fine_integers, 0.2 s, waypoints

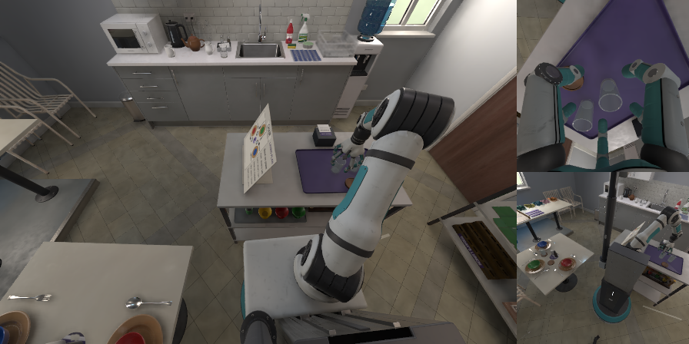R 545 -314 252, 0 0 -100, 98 -19 0, 97, tips 0 -56 147, 54 -17 146, 33 45 147, -33 45 146, -54 -17 146. Base. Head -5 54. Camera 15 178 947, 58 -5 -81, -9 -100 0
54477,-31402,25204,24194,20028,12,9666,0,-5641,14699,5440,-1745,14617,3298,4546,14655,-3346,4543,14620,-5353,-1726,14649,0,0,0,-866,9425

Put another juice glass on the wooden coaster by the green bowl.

55812,-32132,25214,24195,20027,14,8914,0,-5141,14599,4940,-1645,14617,2998,4146,14655,-3046,4143,14620,-4853,-1626,14649,-1,33,0,-985,9403
